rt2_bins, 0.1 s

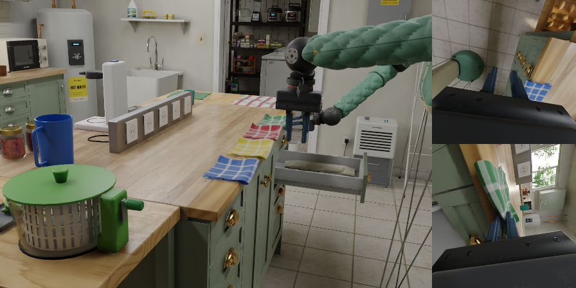R 699 -389 923, 98 3 -22, 22 1 98, 12. L 509 574 1110, 0 0 -100, 100 0 0, 28. Base. Camera 348 1647 1400, 32 -90 -28, -94 -34 2

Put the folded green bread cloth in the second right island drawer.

0 128 128 127 128 128 128 242 128 128 128 128 128 128 189 128 128 128
